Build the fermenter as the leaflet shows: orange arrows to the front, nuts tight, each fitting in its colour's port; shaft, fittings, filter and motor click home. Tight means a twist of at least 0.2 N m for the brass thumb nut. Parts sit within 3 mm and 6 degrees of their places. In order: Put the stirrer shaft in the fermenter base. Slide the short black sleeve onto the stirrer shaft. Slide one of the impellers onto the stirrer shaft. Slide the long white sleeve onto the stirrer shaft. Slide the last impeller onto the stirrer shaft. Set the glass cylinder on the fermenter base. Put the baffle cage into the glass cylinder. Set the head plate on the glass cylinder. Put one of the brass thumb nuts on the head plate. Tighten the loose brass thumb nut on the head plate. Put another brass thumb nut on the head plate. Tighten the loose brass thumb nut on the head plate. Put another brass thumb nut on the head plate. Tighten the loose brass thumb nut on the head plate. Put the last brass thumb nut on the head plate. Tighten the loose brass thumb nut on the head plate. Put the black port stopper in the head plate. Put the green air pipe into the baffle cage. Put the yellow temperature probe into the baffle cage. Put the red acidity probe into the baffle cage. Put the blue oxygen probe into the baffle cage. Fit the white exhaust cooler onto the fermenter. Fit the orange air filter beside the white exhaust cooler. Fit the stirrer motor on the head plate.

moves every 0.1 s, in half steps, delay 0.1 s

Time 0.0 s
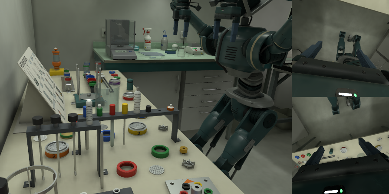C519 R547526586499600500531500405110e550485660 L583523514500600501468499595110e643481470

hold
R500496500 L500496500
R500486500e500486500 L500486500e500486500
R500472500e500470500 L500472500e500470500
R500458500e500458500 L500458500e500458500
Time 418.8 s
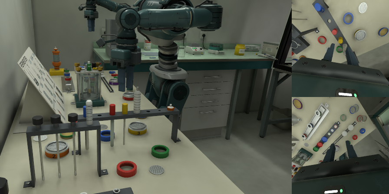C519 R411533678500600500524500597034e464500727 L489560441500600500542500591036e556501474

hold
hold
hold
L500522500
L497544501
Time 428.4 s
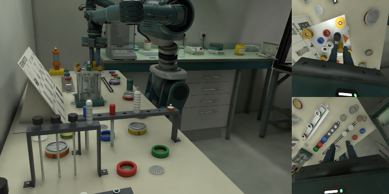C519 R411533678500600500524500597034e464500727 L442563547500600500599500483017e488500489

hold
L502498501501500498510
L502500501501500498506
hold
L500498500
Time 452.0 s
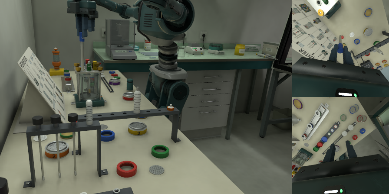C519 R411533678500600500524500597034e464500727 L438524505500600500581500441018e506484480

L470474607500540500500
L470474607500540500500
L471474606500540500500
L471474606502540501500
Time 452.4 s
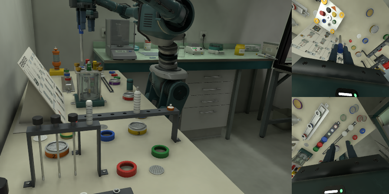C519 R411533678500600500524500597034e464500727 L432518528500600500560499420018e492480489

L473480602502540501500
L475494590500534500500
L480512574500528500500
L487536546502518501500
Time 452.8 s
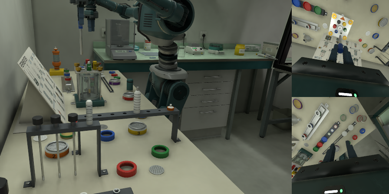C519 R411533678500600500524500597034e464500727 L426517547500600499538499408018e481478500

L494554522502508501500e492518502
L500554504
L502542501
L500524500
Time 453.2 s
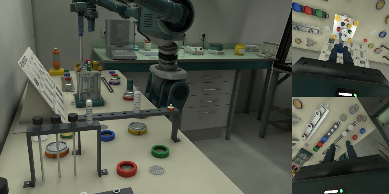C519 R411533678500600500524500597034e464500727 L425527550500600500535500406018e480482500

hold
hold
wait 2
L501510498
L501522498
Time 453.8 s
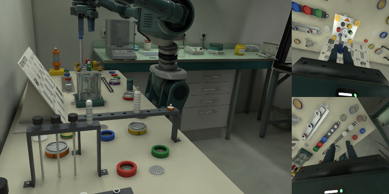C519 R411533678500600500524500597034e464500727 L425529550500600500535500406018e480482499

L503528499
L500522500
L499512502
hold
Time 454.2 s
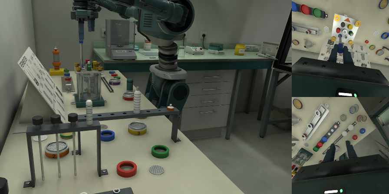C519 R411533678500600500524500597034e464500727 L425534550500600500535500406018e480485499

hold
hold
L500524500
L500552500
L501570498
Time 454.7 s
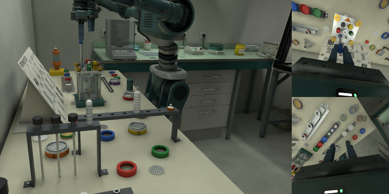C519 R411533678500600500524500597034e464500727 L425537550500600500535500406018e479487499

L500570500
L500570500
L502568501
L500558500
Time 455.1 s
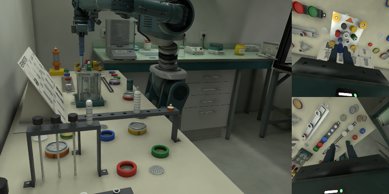C519 R411533678500600500524500597034e464500727 L425553550500600500535500406018e478494498

L500542500
L500522500
hold
hold
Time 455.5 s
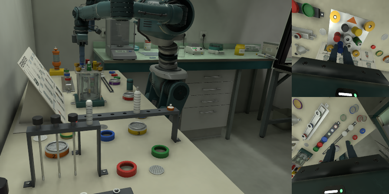C519 R411533678500600500524500597034e464500727 L426560550500600500535500406018e478497498

hold
L500508500
L500518500
L502524501
L502524501
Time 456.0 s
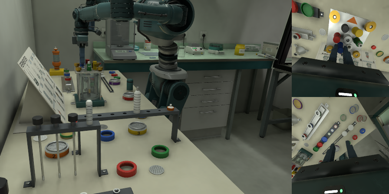C519 R411533678500600500524500597034e464500726 L426562550500600500535500406018e478498498

L503532499
L503540499
hold
hold
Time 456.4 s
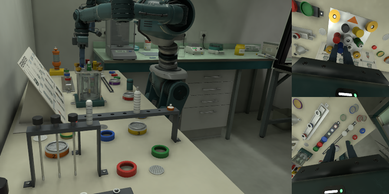C519 R412533678499600500523500597034e464500727 L425563550498600499535500406018e478499498

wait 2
L502546501
L502550501
L502552501
hold
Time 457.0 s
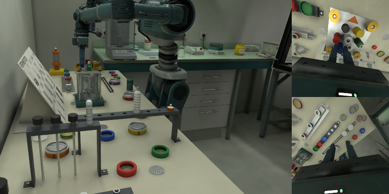C519 R412533678499600500524500597034e464500727 L425563550498600499535500406018e478499498

hold
hold
L504530500
L504516500
L503504502
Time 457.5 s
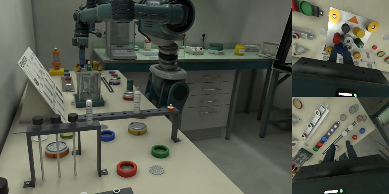C519 R412533678500600500524500597034e464500727 L425564550498600499535500406018e478499498

L503496502
L502494501
hold
hold
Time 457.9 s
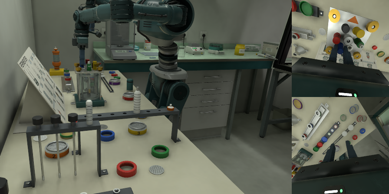C519 R411533678500600500524500597034e464500727 L425564550499600499535500406018e478499498

L502496501500500496510
L502498501500500496506
L502500501
hold
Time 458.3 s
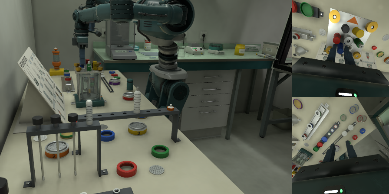C519 R411533678500600500524500597034e464500726 L426563550500600500535500406024e478499498

hold
hold
hold
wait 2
L501474498500500500516
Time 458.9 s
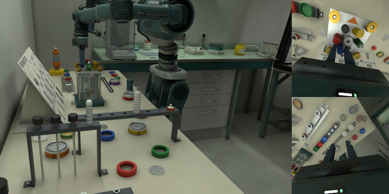C519 R411533678500600500524500597034e464500727 L426563550501600500535499406024e478499498

L503448495
L512442484499496502500e515466486
L524454467500488500500e531468472
L539472442500478500500
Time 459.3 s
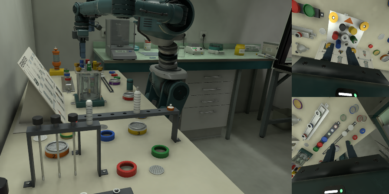C519 R411533678500600500524500597034e464500727 L428553546500600500539500408040e481493495

L552488419500472500500
L560496410500470500500
L562498409500468500500
L561500411500468500500
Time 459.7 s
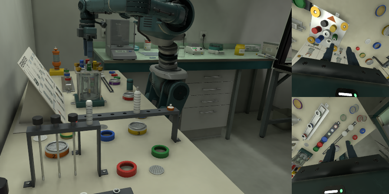C519 R411533678500600500524500597034e464500727 L440551529500600500558500418040e498493482

L561500411500468500500
L561498408500468500500
L561498408500468500500
L560498410499468497500
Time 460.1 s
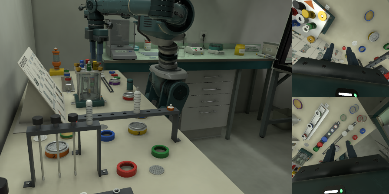C519 R411533678500600500524500597034e464500727 L453551509499600500575501434040e519495474

L561498411499468497500
L560498410500468500500
L560498410500468500500
L561498411498468499500
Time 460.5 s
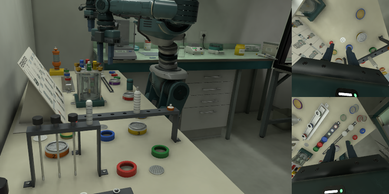C519 R411533678500600500524500597034e464500727 L467550491500600501589501454040e539498472

L561498411498468499500
L560498410500468500500
L561498408500468500500
L562498409498468499500
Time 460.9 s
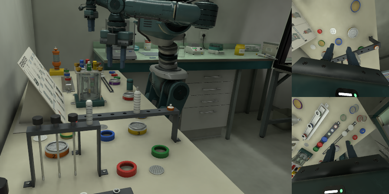C519 R411533678500600500524500597034e464500727 L480550471499600501597501476040e554500474

L561498411498468499500
L558498413500468500500
L555498418500472500500
L545500431498476499500
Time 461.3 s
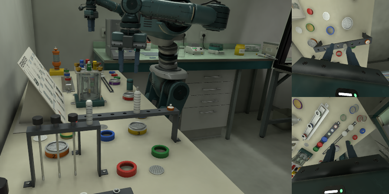C519 R411533678500600500524500597034e464500727 L493549453499600501600501498040e563501476

L536502447498480499500e513508505
L522510466500488500500
L513514482500494500500
L504512493
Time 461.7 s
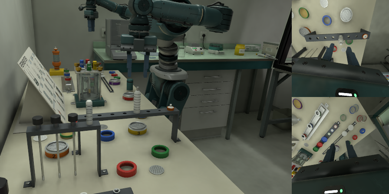C519 R411533678500600500524500597034e463501726 L498551445499600501600500508040e565502477

hold
hold
hold
hold
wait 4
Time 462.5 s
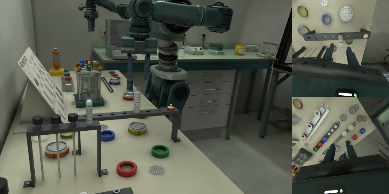C519 R411533678500600500524500597034e463501726 L498552445500600500600500509040e565502477

L499524502
L499546502
L502556501
L503552499
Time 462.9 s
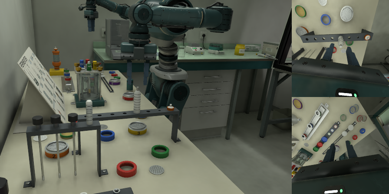C519 R411533678500600500524500597034e463501726 L498559445500600500600500509040e565502477

L500546500
L500536500
L500522500
hold
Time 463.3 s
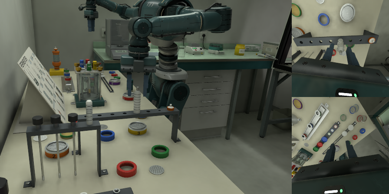C519 R411533678500600500524500597034e463501726 L498567445500600500600500509040e565502477

hold
hold
hold
L500500500500500500460
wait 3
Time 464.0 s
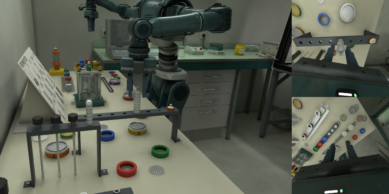C519 R411533678500600500524500597034e463501726 L498567445500600500600500509025e565502477

hold
hold
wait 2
L500476500
L500452500
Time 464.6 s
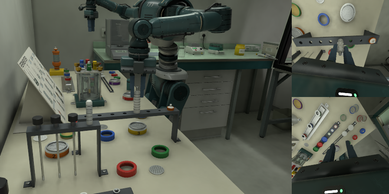C519 R411533678500600500524500597034e463501726 L498567445500600500600500509020e565502477

L498450503
L491460511500502500500
L475470534500510500500
L458476559500518500500
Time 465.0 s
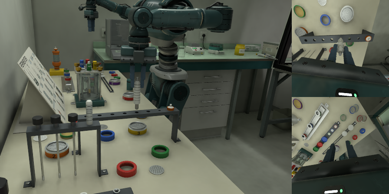C519 R411533678500600500524500597034e463501726 L497557447500600500600500508020e565502477

L446476577498524499500
L439476585500526500500
L438474586500526500500
L438474586503526499500
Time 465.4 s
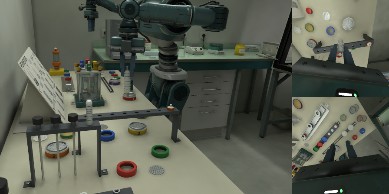C519 R411533678500600500524500597034e463501726 L485552463500600499599500490020e557501474

L438474586503526499500
L438474586500528500500e434490489
L438474586500528500500e428486493
L440474587500526500500e421482496
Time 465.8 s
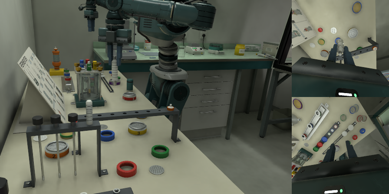C519 R411533678500600500524500597034e464500726 L472546481500600499595500470020e543499472

L440474587500526500500
L438474586502526501500
L436474585502526501500
L438474586502526501500
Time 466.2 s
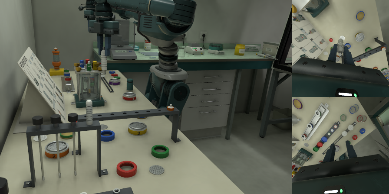C519 R411533678500600500524500597034e463501726 L458541500500600500588500453020e524496473

L438474586500528500500
L438474586500528500500
L438474586500526500500e408478539
L438474586502526501500e414474545
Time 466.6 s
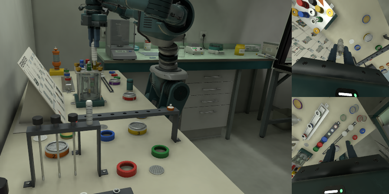C519 R411533678500600500524500597034e463501726 L445535518501600500577499436020e504492479

L441476586502526501500
L443482582500526500500
L450496570500522500500
L459514557500518500500
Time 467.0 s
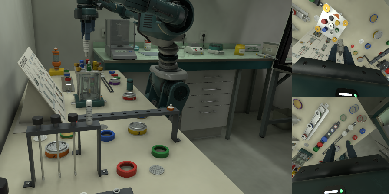C519 R411533678500600500524500597034e463500726 L432531536501600500563499423020e487489490

L475538534501510503500
L489554515501504503500
L498554503
L500540500
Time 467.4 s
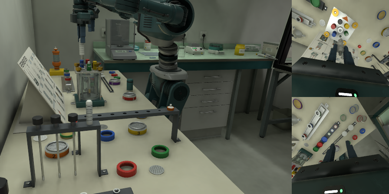C519 R411533678500600500524500597034e463500726 L428540542500600500558500419020e483493493

L500522500
hold
hold
hold
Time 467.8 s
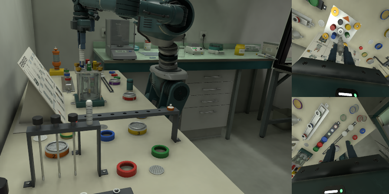C519 R411533678500600500524500597034e464500726 L428544542500600500558500419020e483494493

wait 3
L501498498
hold
hold
L500500500
hold
L500502500
L501514498503500499500
L503526499
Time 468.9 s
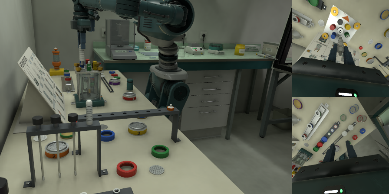C519 R411533678500600500524500597034e464500726 L428544542500600500558500419020e484495492

L503528499
L500524500
L500514500
hold
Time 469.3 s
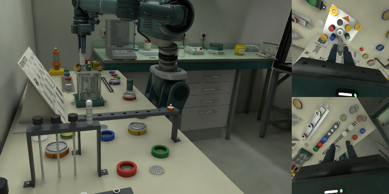C519 R411533678500600500524500597034e464500726 L428549542500600501558501419020e484497492

hold
hold
L500510500
L500522500
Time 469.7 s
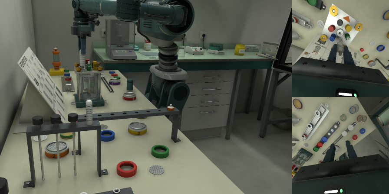C519 R411533678500600500524500597034e464500726 L428550542500600501558501419020e484498492

L500530500
L500530500
L500532500
L501542498
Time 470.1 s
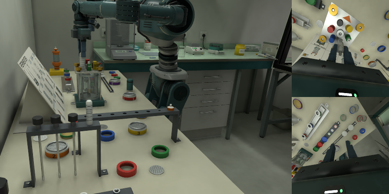C519 R412533678500600500524500597034e464500726 L428553542500600501558501419020e484499492

L501544498
L501544498502502497500
hold
hold
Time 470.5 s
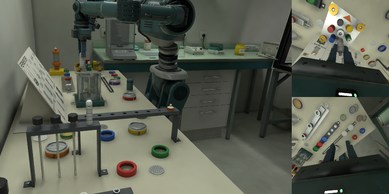C519 R412533678499600500524500597034e464500726 L428553542499600501558501419020e484500492

L501548498
L501552498502500497500
L501552498
hold
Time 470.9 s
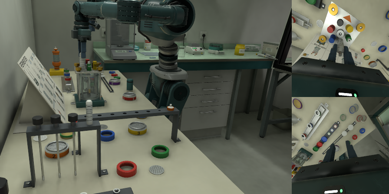C519 R412533678499600500524500597034e464500726 L428554542498600501558502419021e484500492

hold
L501532498
L501518498
L501506498
L501498498
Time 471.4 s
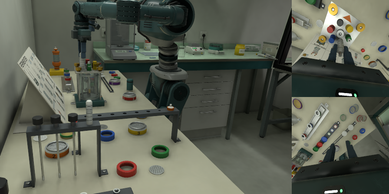C519 R411533678500600500524500597034e464501726 L428554542499600501558501418020e484500492

L501496498
hold
hold
L501498498501500498510
L501500498501500498507
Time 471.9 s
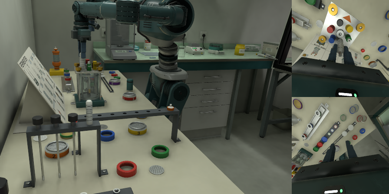C519 R411533678500600500524500597034e463501726 L428554542500600501558501418020e484500492

hold
hold
hold
hold
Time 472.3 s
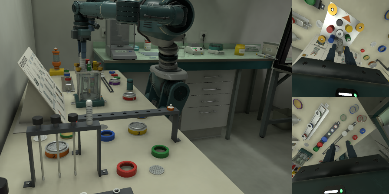C519 R411533678500600500524500597034e463500726 L428554541500600501558501418027e484500492

L500472500500500500515
L500442500
L505424496
L514426487499498502500e513458494
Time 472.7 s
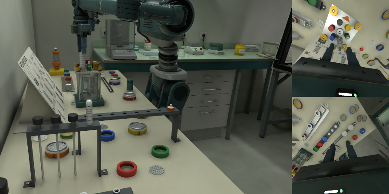C519 R411533678500600500524500597034e463500726 L428544541500600501558501418042e484495492

L534448469498494503500
L553474452498492503500
L569500438495490504500
L577518432495488504500
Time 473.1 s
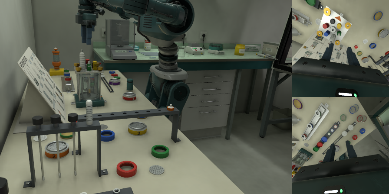C519 R411533678500600500524500597034e463501726 L439537532497600499562501422042e496492484

L580528431495486504500
L581528429495488504500
L581528429495488504500
L581528429495488504500
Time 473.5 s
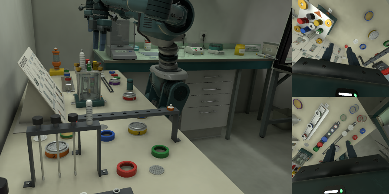C519 R411533678500600500524500597034e463501726 L456543517494600496569501428042e518496474

L580528431494488503500
L580526431494488503500
L581526429495488504500
L581526429495488504500
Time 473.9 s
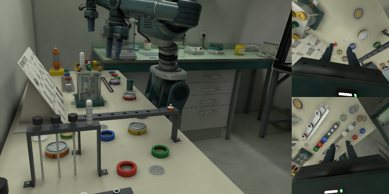C519 R411533678500600500524500597034e463501726 L473549503491599491575501434042e543500472

L581526429494488503500
L581526429494488503500
L579528428494486503500e615508544
Re498504499 L581528429494486503500e607510551
